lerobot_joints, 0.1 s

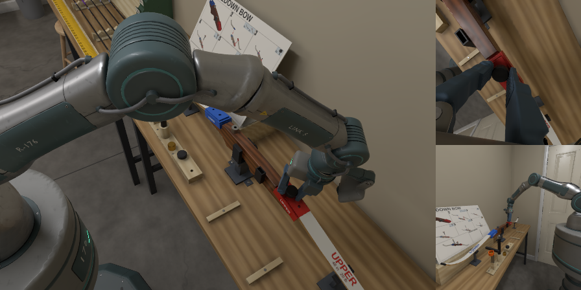R joints 5 56 70 13 59 110, 700 -9 165, -6 21 -98, 84 -52 -16, 30. Torso joints 258. Base. Camera 389 -381 843, 17 63 -76, 97 -23 3
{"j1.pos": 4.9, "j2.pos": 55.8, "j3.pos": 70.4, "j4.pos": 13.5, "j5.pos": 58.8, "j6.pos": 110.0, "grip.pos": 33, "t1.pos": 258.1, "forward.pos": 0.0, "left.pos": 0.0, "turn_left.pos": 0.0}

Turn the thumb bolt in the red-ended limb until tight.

{"j1.pos": 5.4, "j2.pos": 55.1, "j3.pos": 71.9, "j4.pos": 13.3, "j5.pos": 58.0, "j6.pos": 140.2, "grip.pos": 0, "t1.pos": 258.0, "forward.pos": 0.3, "left.pos": -0.2, "turn_left.pos": 0.0}
